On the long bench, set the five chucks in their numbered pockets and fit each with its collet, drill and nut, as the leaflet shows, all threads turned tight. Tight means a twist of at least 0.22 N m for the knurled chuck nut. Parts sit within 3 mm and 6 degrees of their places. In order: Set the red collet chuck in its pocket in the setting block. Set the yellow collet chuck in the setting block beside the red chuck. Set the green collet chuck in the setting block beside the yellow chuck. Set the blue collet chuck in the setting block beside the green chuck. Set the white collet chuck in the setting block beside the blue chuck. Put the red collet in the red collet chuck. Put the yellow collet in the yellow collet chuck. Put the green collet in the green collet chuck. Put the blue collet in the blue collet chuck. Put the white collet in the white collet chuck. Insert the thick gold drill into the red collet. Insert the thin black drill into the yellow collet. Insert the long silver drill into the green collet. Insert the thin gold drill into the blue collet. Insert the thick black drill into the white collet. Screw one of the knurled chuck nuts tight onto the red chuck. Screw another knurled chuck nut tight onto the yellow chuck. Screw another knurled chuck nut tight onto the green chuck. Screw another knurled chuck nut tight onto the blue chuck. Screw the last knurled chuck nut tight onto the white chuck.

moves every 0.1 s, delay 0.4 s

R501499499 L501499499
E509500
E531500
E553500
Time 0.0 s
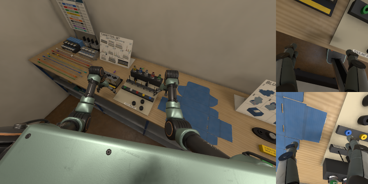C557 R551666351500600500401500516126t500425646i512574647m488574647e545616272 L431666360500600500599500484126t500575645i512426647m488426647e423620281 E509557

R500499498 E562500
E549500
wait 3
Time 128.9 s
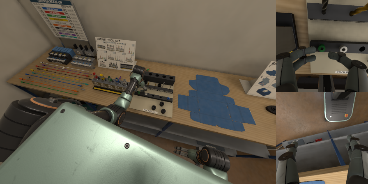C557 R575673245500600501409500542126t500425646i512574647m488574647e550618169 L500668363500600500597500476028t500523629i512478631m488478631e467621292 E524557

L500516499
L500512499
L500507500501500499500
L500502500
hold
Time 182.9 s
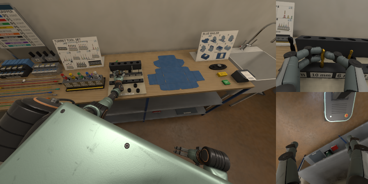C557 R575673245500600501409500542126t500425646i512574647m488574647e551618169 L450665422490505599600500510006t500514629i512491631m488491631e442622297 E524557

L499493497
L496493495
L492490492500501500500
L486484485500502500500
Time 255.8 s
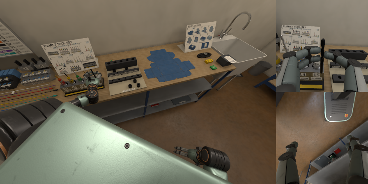C557 R576673246500600501409500542126t500425646i512574647m488574647e551618170 L412626377473506596596500527005t500512629i512490630m488490631e379593268 E524557

L494498511
L491498520
L487498530
L485499535
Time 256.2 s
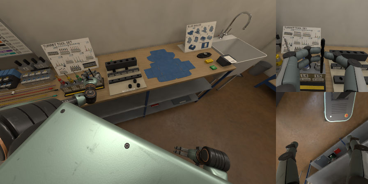C557 R576673246500600501409500542126t500425646i512574647m488574647e551618170 L410624377472505596596500528005t500512629i512490630m488490631e375585272 E524557

L487499532
L491499524
L494498515
L497499506
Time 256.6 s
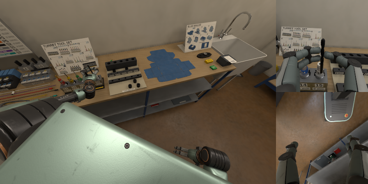C557 R575673246500600501409500542126t500425646i512574647m488574647e551618170 L405623388472505596596500528005t500512629i512490630m488490631e376585276 E524557

L499499501
hold
hold
hold
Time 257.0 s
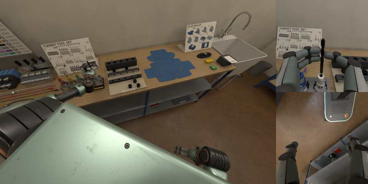C557 R576673246500600501409500542126t500425646i512574647m488574647e551618169 L401623397472505596596500528005t500512629i512490630m488490631e379589278 E524557

hold
L502498499
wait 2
L501499499
Lt500498499m500503498
hold
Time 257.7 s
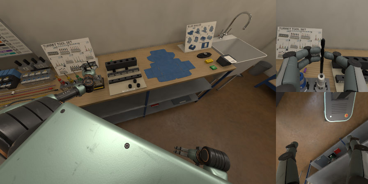C557 R576673246500600501409500542126t500425646i512574647m488574647e551618170 L401624397472505596596500528005t500512629i512490630m488490631e379590279 E524557

hold
L501499499499501500500
L501499499498501501500
hold
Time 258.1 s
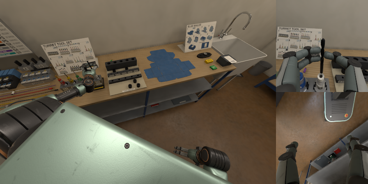C557 R576673246500600501409500542126t500425646i512574647m488574647e551618170 L401624397472505596596500528005t500512629i512490630m488490630e379590279 E524557

L500498498500500500500
hold
L501498499
hold
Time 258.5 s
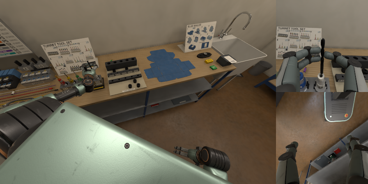C557 R576673246500600501409500542126t500425646i512574647m488574647e551618170 L402624397473507596596501527005t500512629i512490630m488490630e379589279 E524557

hold
hold
L501500499
L501502499
